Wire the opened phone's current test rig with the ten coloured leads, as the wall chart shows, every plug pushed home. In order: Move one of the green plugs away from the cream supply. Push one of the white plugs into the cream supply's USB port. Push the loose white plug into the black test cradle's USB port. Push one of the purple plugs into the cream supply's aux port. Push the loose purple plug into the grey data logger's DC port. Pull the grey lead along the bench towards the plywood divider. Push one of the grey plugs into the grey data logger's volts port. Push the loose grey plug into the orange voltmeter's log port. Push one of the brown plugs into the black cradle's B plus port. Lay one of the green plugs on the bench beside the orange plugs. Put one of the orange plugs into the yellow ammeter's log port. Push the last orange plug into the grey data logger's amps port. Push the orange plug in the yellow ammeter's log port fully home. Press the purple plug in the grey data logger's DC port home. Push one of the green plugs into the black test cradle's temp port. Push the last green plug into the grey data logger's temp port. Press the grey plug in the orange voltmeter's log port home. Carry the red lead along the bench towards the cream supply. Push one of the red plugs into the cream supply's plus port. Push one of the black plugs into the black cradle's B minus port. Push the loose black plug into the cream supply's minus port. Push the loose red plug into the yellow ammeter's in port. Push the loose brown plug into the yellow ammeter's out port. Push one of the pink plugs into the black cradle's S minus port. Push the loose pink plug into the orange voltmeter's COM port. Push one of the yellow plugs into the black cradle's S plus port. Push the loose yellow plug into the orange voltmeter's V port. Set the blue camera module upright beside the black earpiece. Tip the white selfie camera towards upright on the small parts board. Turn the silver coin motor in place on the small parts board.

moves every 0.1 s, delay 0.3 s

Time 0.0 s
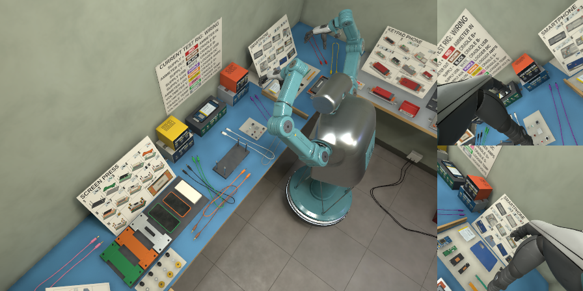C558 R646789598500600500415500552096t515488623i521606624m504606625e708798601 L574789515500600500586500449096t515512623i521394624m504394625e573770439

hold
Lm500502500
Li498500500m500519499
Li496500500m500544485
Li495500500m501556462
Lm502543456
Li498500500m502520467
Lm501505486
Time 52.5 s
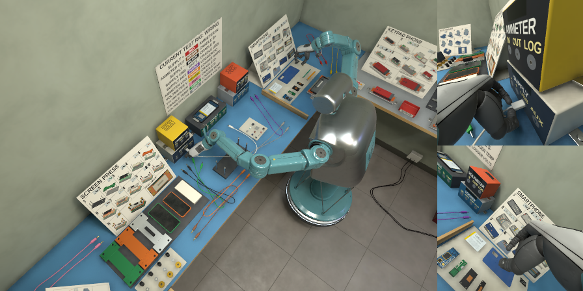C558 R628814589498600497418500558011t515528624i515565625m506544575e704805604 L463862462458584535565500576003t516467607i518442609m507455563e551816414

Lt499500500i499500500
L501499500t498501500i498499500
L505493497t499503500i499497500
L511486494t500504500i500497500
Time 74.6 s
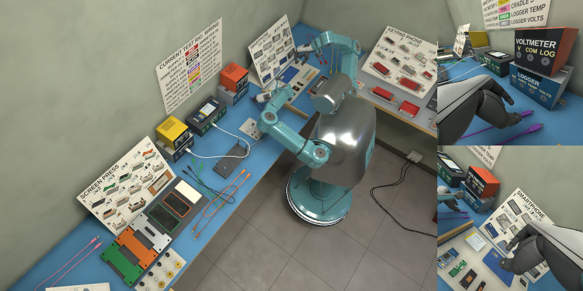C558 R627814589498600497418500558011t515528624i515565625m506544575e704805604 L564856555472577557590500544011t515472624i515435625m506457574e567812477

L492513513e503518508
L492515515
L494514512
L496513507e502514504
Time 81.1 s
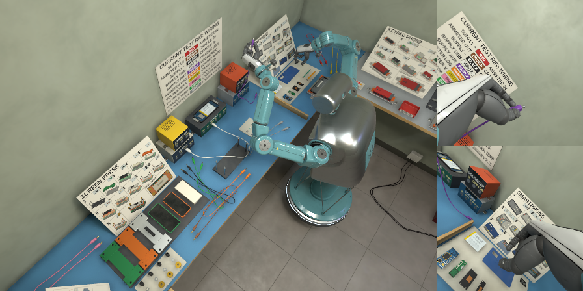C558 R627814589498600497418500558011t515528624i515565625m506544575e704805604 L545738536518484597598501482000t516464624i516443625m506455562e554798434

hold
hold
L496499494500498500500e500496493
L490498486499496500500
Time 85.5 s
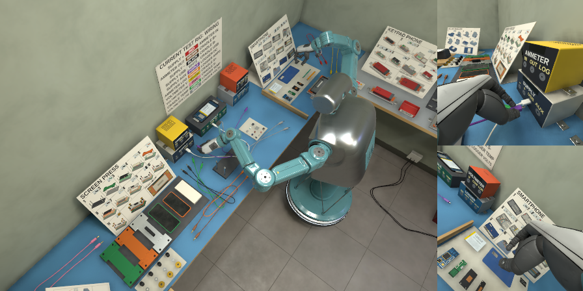C558 R627814589498600497418500558011t515528624i515565625m506544575e704805604 L477853463450576542565500576000t516464624i516443626m506455562e555824400

L493505506t501492498
hold
hold
hold
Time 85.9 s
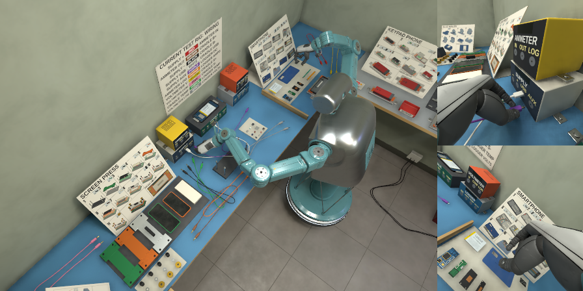C558 R627814589498600497418500558011t515528624i515565625m506544575e704805604 L473859468452577542566500576000t515464624i516443625m506455562e553826406

hold
L497500501500499500500
L494499502
L494499503
L496500503
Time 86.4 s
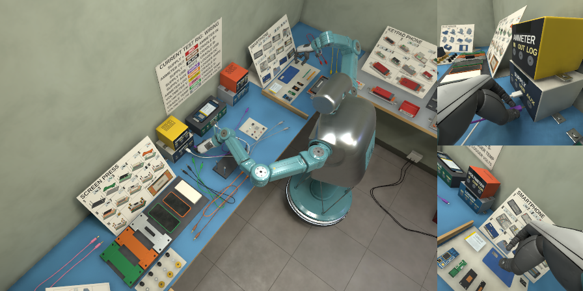C558 R627814589498600497418500558011t515528624i515565625m506544575e704805604 L473859468452577541565500576001t515464624i516443625m506455562e553826407

L497500503
L497500502
L496500503
L497500503
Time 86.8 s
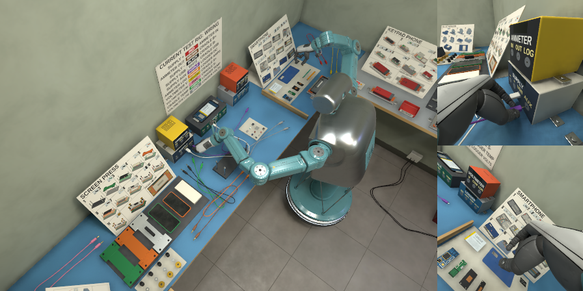C558 R627814589498600497418500558011t515528624i515565625m506544575e704805604 L471859469452577541565500576001t515464624i516443625m506455562e552826409

L498500502
Lt502490497i501510497
Lt503488496i502511496m500500501
Lt503487495i502513495
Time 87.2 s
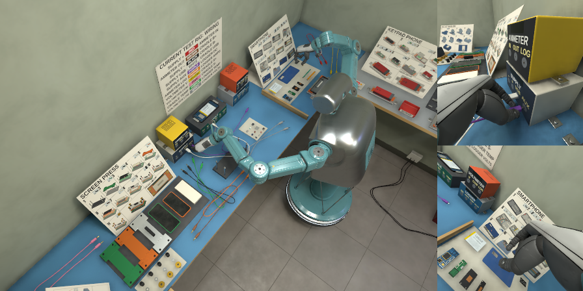C558 R628814589498600497418500558011t515528624i515565625m506544575e704805604 L469859470452577541565500576000t515464624i516443625m506455562e552826410

Lt503484495i503516494
L501501503t503483494i503518493
L502501505501500501500
hold
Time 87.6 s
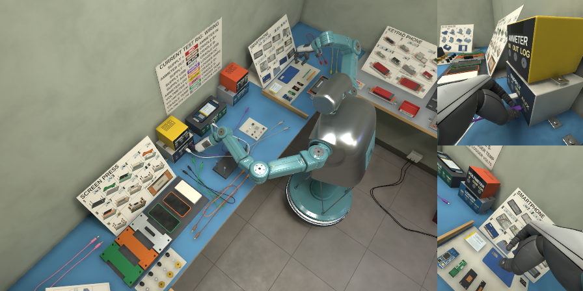C558 R628814589498600497418500558011t515528624i515565625m506544575e704805604 L469859470452577541565500576000t515464624i516443625m506455563e552826410

L500501504
hold
hold
hold
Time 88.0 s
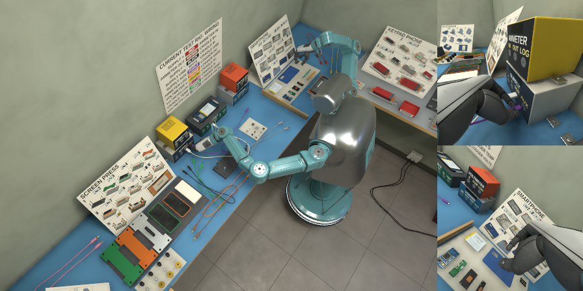C558 R627814589498600497418500558011t515528624i515565625m506544575e704805604 L470859470451577541564500577000t515463624i516443625m506455563e552826411

L498502504t504477491i505524489
L496502506t503476490i505526488
L495502507t503475489i505526487
L495502508t504476489
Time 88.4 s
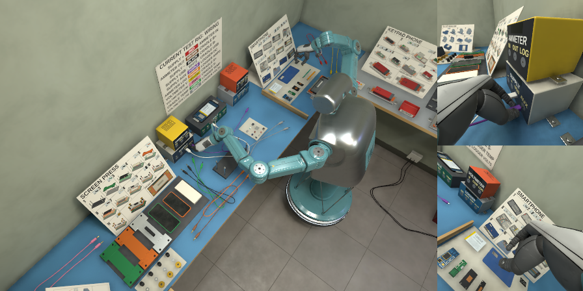C558 R628814589498600497418500558011t515528624i515565625m506544575e704805604 L470859471451577541564500577000t515463624i516443625m506455563e552826411

L495502509
L495502510
hold
Lt509478491
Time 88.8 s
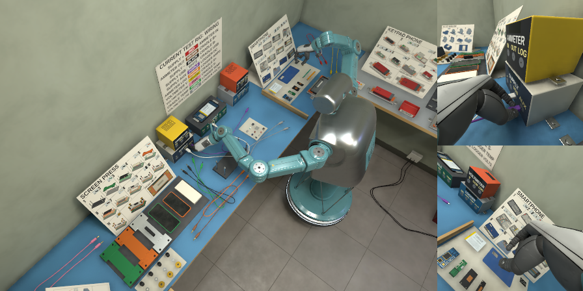C558 R628814589498600497418500558011t515528624i515565625m506544575e704805604 L468859471451577541564500577000t513462623i516443625m506455563e551826413

L497502508
hold
Lt506478491i504525488
L499502507t506480492i504524489
L500502505t506482493i504522490
L501503505t506483494i503521491
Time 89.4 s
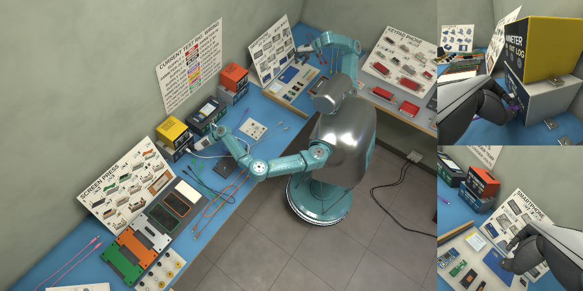C558 R628814589498600497418500558011t515528624i515565625m506544575e704805604 L468859472451577541564500577000t511461623i516442625m506455563e551826413

L502503505t506483494
Lt506484494i504520492
L500502506
Lt504484494
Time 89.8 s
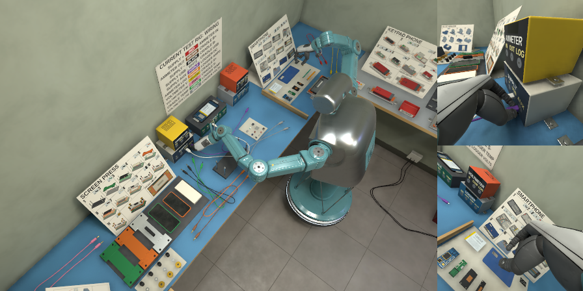C558 R628814589498600497418500558011t515528624i515565625m506544575e704805604 L468859472451577541564500577000t511461623i516442626m506455563e551826413

hold
hold
L500502507
hold
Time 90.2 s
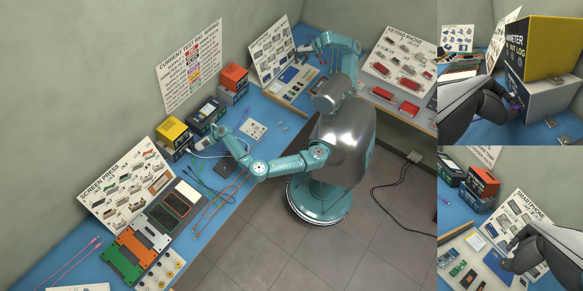C558 R628814589498600497418500558011t515528624i515565625m506544575e704805604 L469859472451577541564500577000t513461623i519442626m506455563e551826413

L500502508
hold
L499502509t505485495i500519492
L498502509
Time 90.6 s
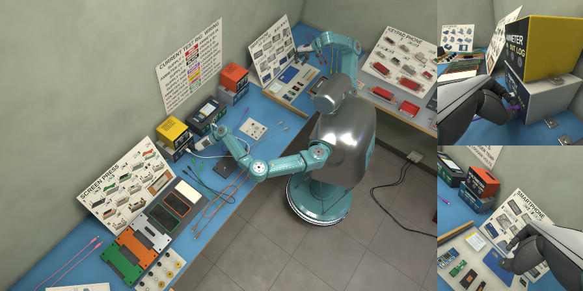C558 R628814589498600497418500558011t515528624i515565625m506544575e704805604 L469859472450577541564500577000t513461623i519442626m506455563e551826413

L497502510
hold
L498503508
hold
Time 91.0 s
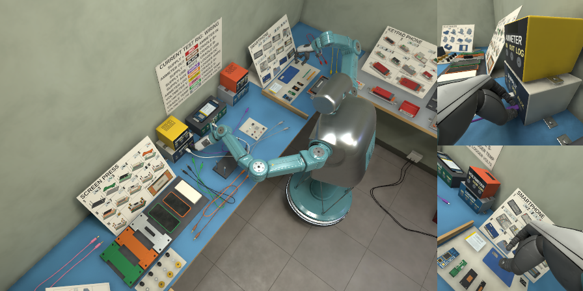C558 R628814589498600497418500558011t515528624i515565625m506544575e704805604 L468859473450577541564500577000t512462623i517441626m506455563e551826414

hold
hold
L501502505t503493498i501510497
L503502503t500501500i500501500
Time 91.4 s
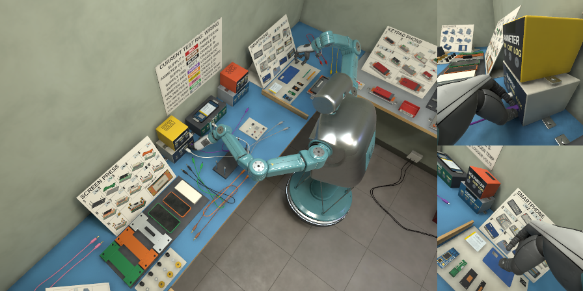C558 R628814589498600497418500558011t515528624i515565625m506544575e704805604 L468859473450577541564500577000t512461623i517441626m506455563e551826414

L503502503i500499500
L503501502t500502500i500499500
L506496499500501499500t500503500i500500499
L512489497500502499500t500503500i500500499
L522486503500507500500t501507501i500498499m500502503
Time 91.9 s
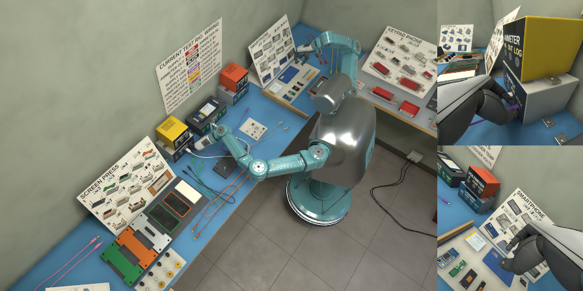C558 R628814589498600497418500558011t515528624i515565625m506544575e704805604 L468859473451576541564500577001t512462623i516437627m506455563e551826413

L532488513500514500500t502507501i499498499m500501504
L539494525500520500500m500501507
L543499534500524500500t502503500i499500500m500500504
L546502539500527499500e503498491
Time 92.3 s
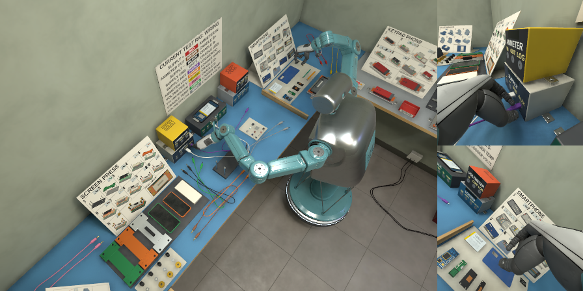C558 R628814589498600497418500558011t515528624i515565625m506544575e704805604 L478854475455577546572500569008t513468624i516435626m506456565e553825407

L547502541500528499500t501501500m500500502e502498494
L547503542500528500500e501500498
L548502543500529500500m500500502e499501503
L548502543500529499500m500500502e497501508
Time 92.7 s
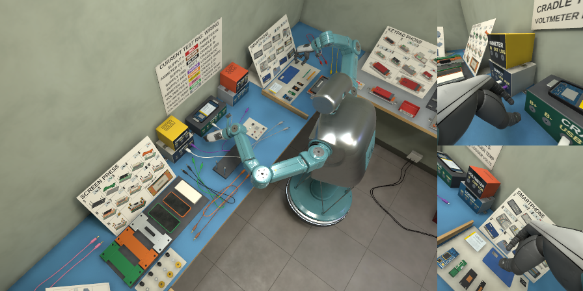C558 R627814589498600497418500558011t515528624i515565625m506544575e704805604 L495854489472577558590500543011t515471624i515434626m506456569e554824403

L547503543500528499500m500500502e496501511
L547502543501528500500m500500502e495500515
L547502542500528500500m500500502
L543502540500526499500
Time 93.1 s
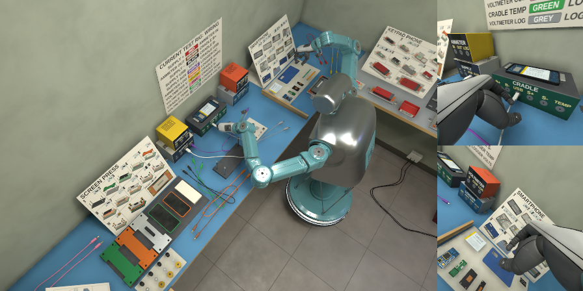C558 R627814589498600497418500558011t515528624i515565625m506544575e704805604 L516855507498577564600500503011t515472624i515435626m507456572e553825406

L538501536500523499500
L529501527501517500500
L519501518501511500500
L509501509500506500500
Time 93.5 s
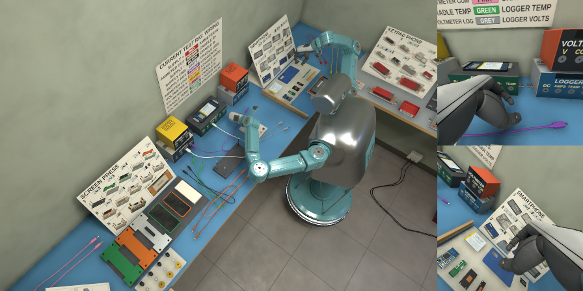C558 R627814589498600497418500558011t515528624i515565625m506544575e704805604 L538856526525577559592500461011t515472624i515435626m507457574e550825415

hold
hold
hold
L503503505
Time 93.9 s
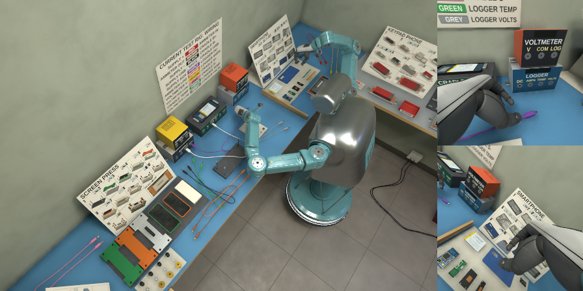C558 R627814589498600497418500558011t515528624i515565625m506544575e704805604 L543856531531577556588500452011t515472624i515435626m507457574e550825419

L506507511
L509512517
L510514518
L508515515
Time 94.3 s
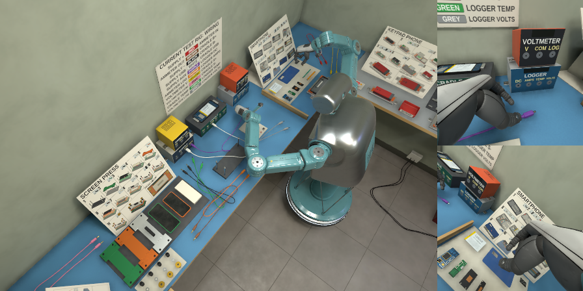C558 R627814589498600497418500558011t515528624i515565625m506544575e704805604 L545858533531577556588500452011t515472624i515435626m507457574e550826421

L505514509
L502512505
L501510502e500502502
hold
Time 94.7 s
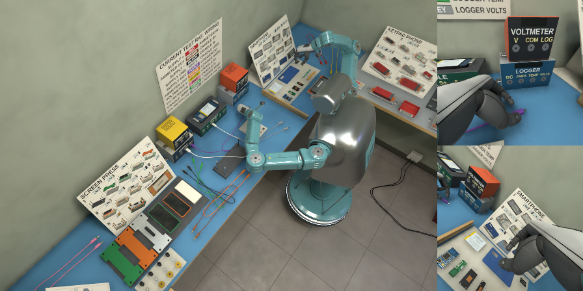C558 R627814589498600497418500558011t515528624i515565625m506544575e704805604 L548863539531577556588500452011t515472624i515435626m507457574e549829427

L500501501
hold
hold
Lt500498500i500503500
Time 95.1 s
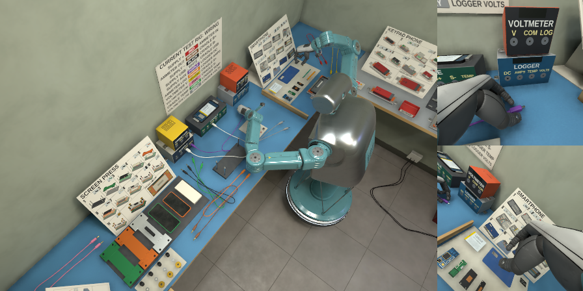C558 R627814589498600497418500558011t515528624i515565625m506544575e704805604 L548866540531577556588500452011t515472624i515435626m507457574e549830428

Lt500496500i500506500
Lt500496500
Lt500496500i501506500
Lt500496500i501506500
Lt500496500i501506500
Lt500496500
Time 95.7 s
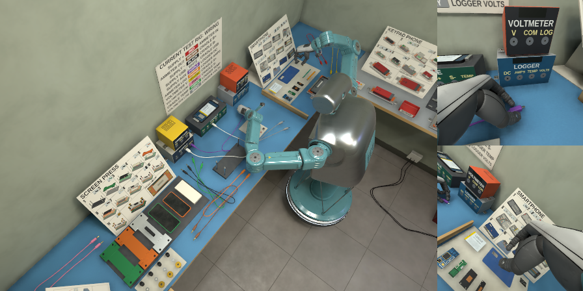C558 R627814589498600497418500558011t515528624i515565625m506544575e704805604 L548866540531577556588500452004t515468624i516440626m507457574e549830428

Lt500495498i501507497
Lt501488495i502514494m500500497
Lt502482493i503519491
Li503517493m500500497
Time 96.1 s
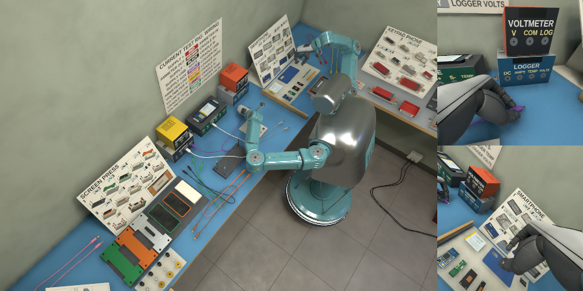C558 R627814589498600497418500558011t515528624i515565625m506544575e704805604 L548866540531577556588500452001t515466625i516443626m507457574e549830428

Lm500500497
Lm500500497
Lm500500497
L500499499
L500494498m500500497
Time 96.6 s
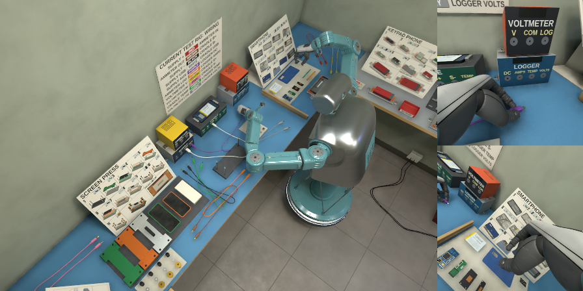C558 R627814589498600497418500558011t515528624i515565625m506544575e704805604 L548866540531577556588500452000t515465624i516445625m507456569e549830428

L499488498500499500500
L498485498500494499500
L498486499500488499500m500500497
L500489502500483500500
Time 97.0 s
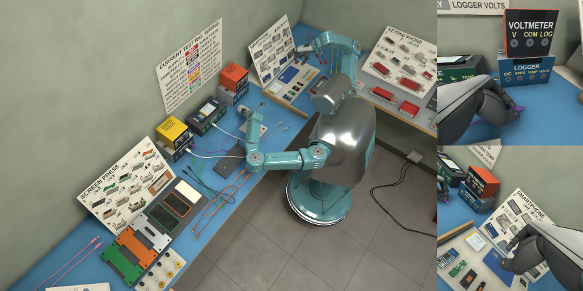C558 R627814589498600497418500558011t515528624i515565625m506544575e704805604 L548864539530577556588500452000t515465624i516445625m507456566e549829427

L500494505500479501500
L500496506500476500500m500499499
L500497506500475500500
L501497506499475500500
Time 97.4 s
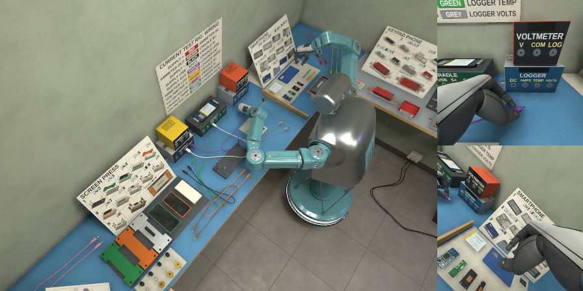C558 R627814589498600497418500558011t515528624i515565625m506544575e704805604 L547859540517577562596500474000t515465624i516445625m507456563e549828432

L501497506499475500500
L500498505499475501500
L500499504499475501500e510489536
L499500503500475500500e512481535
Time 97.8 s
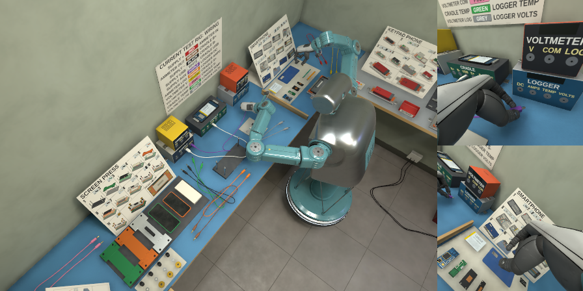C558 R627814589498600497418500558011t515528624i515565625m506544575e704805604 L546858542494577563600499510000t515465624i516445625m507455563e551827446

L499500503500476500500e514478534
L498500503499476500500e517479535
L497500503499475500500e519482533
L497500503500477500500
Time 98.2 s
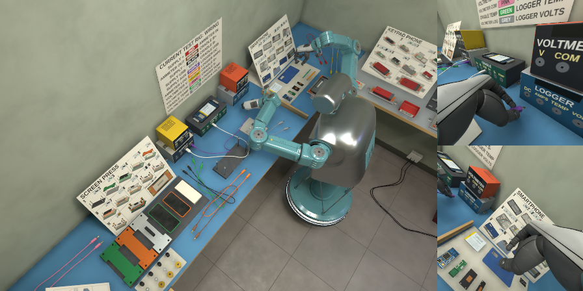C558 R628814589498600497418500558011t515528624i515565625m506544575e704805604 L545857543472577557590500544000t515465624i516445625m507455563e556821460

L496501504500480500500
L492504507500486500500
L490505509500493500500
L493504506
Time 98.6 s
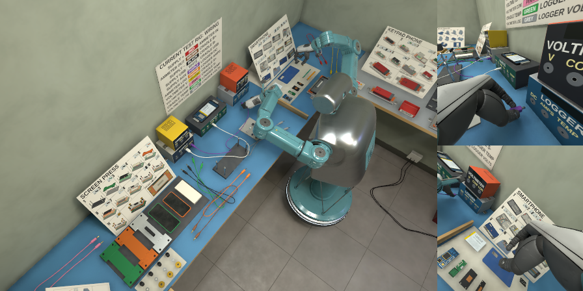C558 R628814589498600497418500558011t515528624i515565625m506544575e704805604 L543857544455577545570500571000t515465624i516445625m507455563e563817473

hold
L500500500500500500500
hold
hold
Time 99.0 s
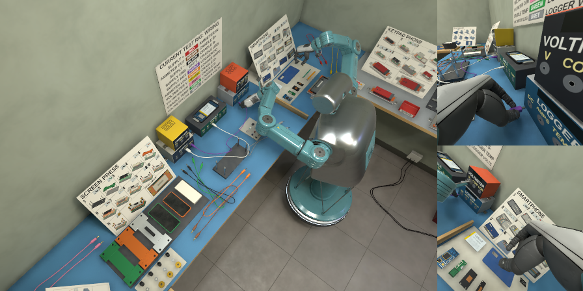C558 R627814589498600497418500558011t515528624i515565625m506544575e704805604 L540859547452577541565500576000t515465624i516445625m507455563e566818477

L497499501
L493498502
L493499502
L496499502
L497500503
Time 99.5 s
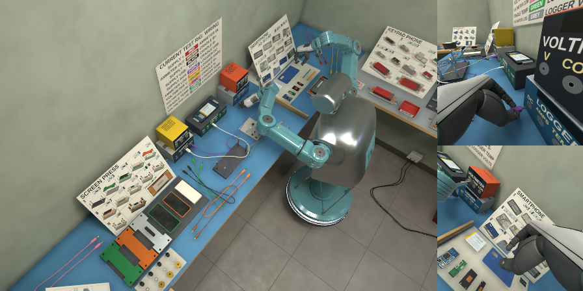C558 R627814589498600497418500558011t515528624i515565625m506544575e704805604 L538859547452577541565500576000t515465624i516445625m507455563e566818477

L496500503
L496500503
L497500502
hold
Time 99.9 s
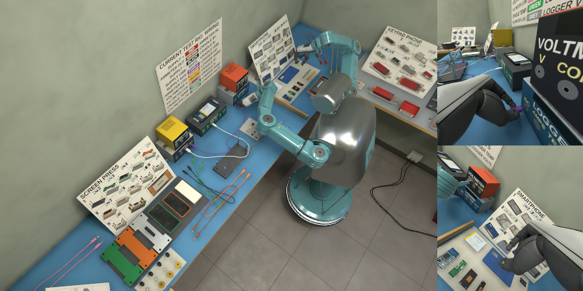C558 R627814589498600497418500558011t515528624i515565625m506544575e704805604 L537859548452577541565500576000t515465624i516445625m507455563e566818477

L499500501
hold
hold
L501501503
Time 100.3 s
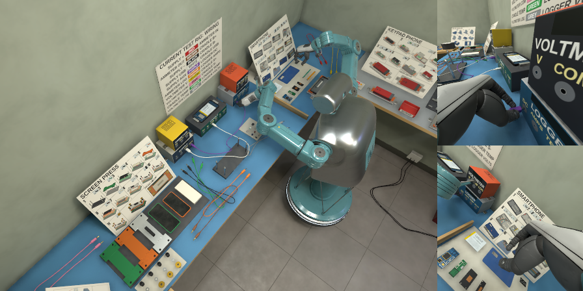C558 R627814589498600497418500558011t515528624i515565625m506544575e704805604 L536859548452577541565500576000t514465624i516445625m507455563e566818478

L502502505501500501500t504483494
hold
hold
L500501503
hold
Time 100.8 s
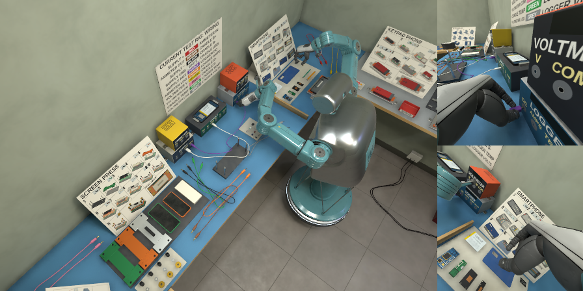C558 R628814589498600497418500558011t515528624i515565625m506544575e704805604 L537859549451577542565500576000t515465624i516445625m507455563e567818478

hold
L499501502
hold
hold
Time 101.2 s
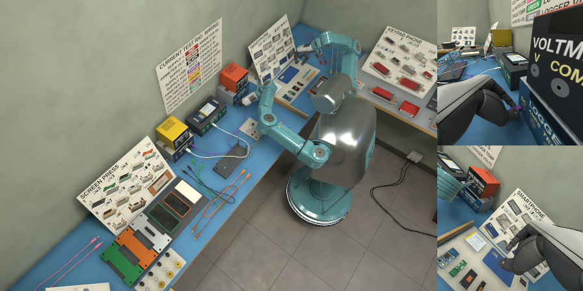C558 R628814589498600497418500558011t515528624i515565625m506544575e704805604 L537859549451577542565500576000t516465624i516445625m507455563e567818479

L497502503t502476490i504523489
L496502505t503475490i505525488
L495502506
L494502507
L493502507
L493503507
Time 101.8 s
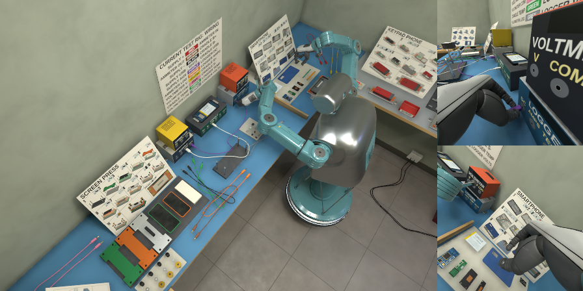C558 R628814589498600497418500558011t515528624i515565625m506544575e704805604 L536859550451577541565500576000t516464624i516445625m507455563e568819479

L497502505
hold
hold
hold
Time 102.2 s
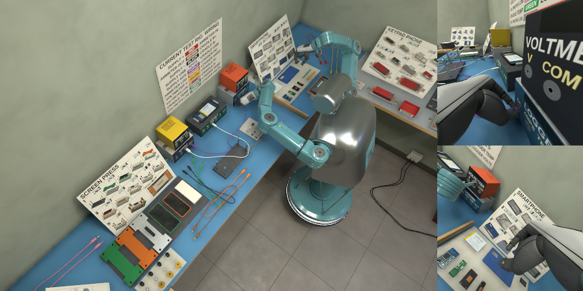C558 R627814589498600497418500558011t515528624i515565625m506544575e704805604 L534859552451577541565500576000t516464624i516444625m507455563e569819480

L504501500t503479491i505524489
L507501497t502480492i504522490
L510501495t501481493i504521491
L512500493t500482493i504520491
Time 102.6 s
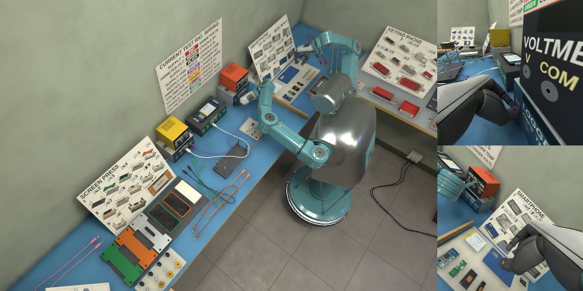C558 R627814589498600497418500558011t515528624i515565625m506544575e704805604 L534859551451577542565500576000t517464624i516444626m507455563e568819480

L513499492t498483493
L512499492t497484494i504520492
L507500495i504519492
hold
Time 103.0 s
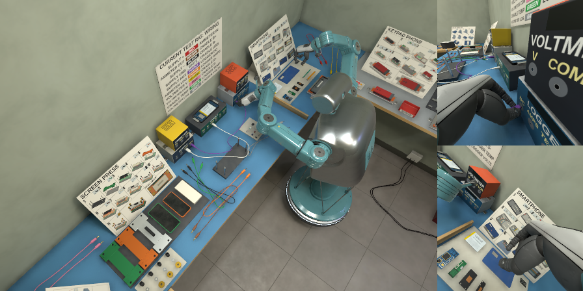C558 R627814589498600497418500558011t515528624i515565625m506544575e704805604 L537859549451577542565500576000t519464624i516444626m507455563e567819478

hold
hold
Lt507485494
Lt506488496i496512495
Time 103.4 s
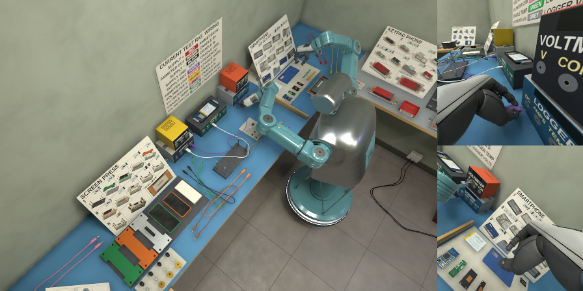C558 R627814589498600497418500558011t515528624i515565625m506544575e704805604 L539859548451577542565500576000t512463623i524447625m507455563e566818478

Li497507497
Lt503508504i494492503m499501511
Lt504504504i496495503
Lt505502503
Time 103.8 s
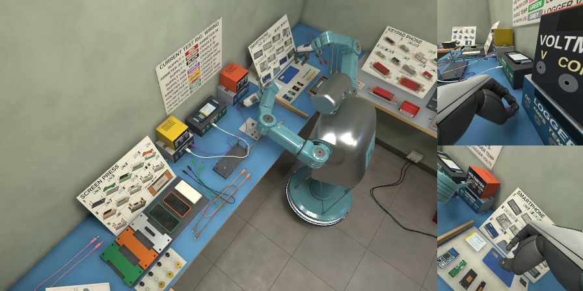C558 R627814589498600497418500558011t515528624i515565625m506544575e704805604 L539859548451577542565500576000t510455621i520454623m507455563e566818478

L500499496500502500500t505508501i498489501
L501498489500507500500t502511500i498484501e488487482
L501496478500514500500i498486500e479480465
L502494467500521500500i499493500
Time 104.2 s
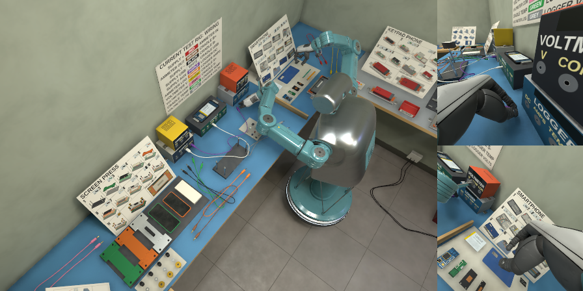C558 R627814589498600497418500558011t515528624i515565625m506544575e704805604 L539859547452577543567500574000t515463624i516445626m506456574e566818477

L503493465500523499500
L503495471499518499500
L502497483499511500500
L501499493500505500500
